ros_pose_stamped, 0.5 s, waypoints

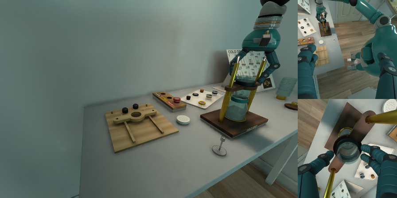R 564 -422 947, 2 1 -100, 62 78 2, 57, tips 0 -38 145, 12 36 146, -12 37 147. L 380 85 1381, -16 -67 -72, -98 5 17, 126, tips 0 75 145, 12 -74 147, -12 -74 147. Base. Head -9 24. Camera 199 -14 1051, 90 -14 -41, -15 -99 0
right_pose: {position: {x: 0.5645, y: -0.4217, z: 0.9475}, orientation: {x: 0.330, y: 0.944, z: 0.007, w: 0.008}}
right_gripper: {position: 0.0571}
right_thumb: {thumb_x: 0.0000, thumb_y: -0.0376, thumb_z: 0.1451}
right_index: {index_x: 0.0115, index_y: 0.0364, index_z: 0.1465}
right_middle: {middle_x: -0.0115, middle_y: 0.0367, middle_z: 0.1468}
left_pose: {position: {x: 0.3799, y: 0.0851, z: 1.3811}, orientation: {x: 0.660, y: -0.652, z: 0.194, w: 0.319}}
left_gripper: {position: 0.1261}
left_thumb: {thumb_x: 0.0000, thumb_y: 0.0751, thumb_z: 0.1454}
left_index: {index_x: 0.0115, index_y: -0.0741, index_z: 0.1465}
left_middle: {middle_x: -0.0115, middle_y: -0.0741, middle_z: 0.1465}
base: {forward: 0.0000, left: 0.0000, turn_left: 0.000}
head: {pan: -0.150, tilt: 0.420}

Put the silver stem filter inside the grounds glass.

right_pose: {position: {x: 0.5647, y: -0.4206, z: 0.9697}, orientation: {x: 0.330, y: 0.944, z: 0.007, w: 0.008}}
right_gripper: {position: 0.0558}
right_thumb: {thumb_x: 0.0000, thumb_y: -0.0357, thumb_z: 0.1450}
right_index: {index_x: 0.0115, index_y: 0.0346, index_z: 0.1464}
right_middle: {middle_x: -0.0115, middle_y: 0.0347, middle_z: 0.1467}
left_pose: {position: {x: 0.3797, y: 0.0852, z: 1.3814}, orientation: {x: 0.660, y: -0.652, z: 0.195, w: 0.319}}
base: {forward: -0.0001, left: 0.0000, turn_left: 0.000}
